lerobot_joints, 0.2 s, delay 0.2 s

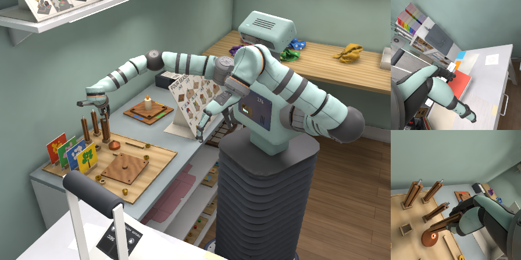R joints 89 64 -105 57 -132 121 -85, 509 -513 168, 0 0 -100, -62 -79 0, 12, tips 13 26 104, 21 52 105, 5 51 106. L joints 114 80 -65 97 131 -113 82, 471 260 512, 0 0 -100, -100 0 0, 81, tips 13 10 103, 18 -89 104, 3 -90 105. Torso joints 306. Base. Camera 950 887 1036, -46 -69 -55, -83 55 0
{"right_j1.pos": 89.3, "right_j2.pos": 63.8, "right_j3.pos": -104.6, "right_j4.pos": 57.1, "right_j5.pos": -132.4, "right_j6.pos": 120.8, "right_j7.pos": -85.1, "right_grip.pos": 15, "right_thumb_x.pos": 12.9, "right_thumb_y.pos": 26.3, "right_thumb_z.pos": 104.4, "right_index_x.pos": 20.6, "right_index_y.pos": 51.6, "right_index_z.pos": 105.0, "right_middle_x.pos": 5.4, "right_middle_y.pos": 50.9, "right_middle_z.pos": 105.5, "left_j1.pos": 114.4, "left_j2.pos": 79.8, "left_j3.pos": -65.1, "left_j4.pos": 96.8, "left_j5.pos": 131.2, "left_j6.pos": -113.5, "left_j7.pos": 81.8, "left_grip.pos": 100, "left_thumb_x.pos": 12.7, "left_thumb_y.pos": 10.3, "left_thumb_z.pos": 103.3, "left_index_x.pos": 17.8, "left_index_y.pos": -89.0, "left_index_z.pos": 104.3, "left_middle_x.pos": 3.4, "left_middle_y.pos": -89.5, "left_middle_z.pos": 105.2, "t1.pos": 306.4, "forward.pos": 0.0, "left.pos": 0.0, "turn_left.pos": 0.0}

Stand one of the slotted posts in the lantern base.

{"right_j1.pos": 88.5, "right_j2.pos": 60.3, "right_j3.pos": -108.1, "right_j4.pos": 42.3, "right_j5.pos": -126.8, "right_j6.pos": 137.3, "right_j7.pos": -78.9, "right_grip.pos": 0, "right_thumb_x.pos": 14.6, "right_thumb_y.pos": 45.7, "right_thumb_z.pos": 97.0, "right_index_x.pos": 19.0, "right_index_y.pos": 43.0, "right_index_z.pos": 102.2, "right_middle_x.pos": 5.2, "right_middle_y.pos": 41.5, "right_middle_z.pos": 101.5, "left_j1.pos": 114.4, "left_j2.pos": 79.8, "left_j3.pos": -65.1, "left_j4.pos": 96.8, "left_j5.pos": 131.3, "left_j6.pos": -113.5, "left_j7.pos": 81.8, "left_grip.pos": 100, "left_thumb_x.pos": 12.7, "left_thumb_y.pos": 10.3, "left_thumb_z.pos": 103.3, "left_index_x.pos": 17.8, "left_index_y.pos": -89.0, "left_index_z.pos": 104.3, "left_middle_x.pos": 3.4, "left_middle_y.pos": -89.5, "left_middle_z.pos": 105.2, "t1.pos": 306.5, "forward.pos": 0.1, "left.pos": 0.0, "turn_left.pos": 0.0}
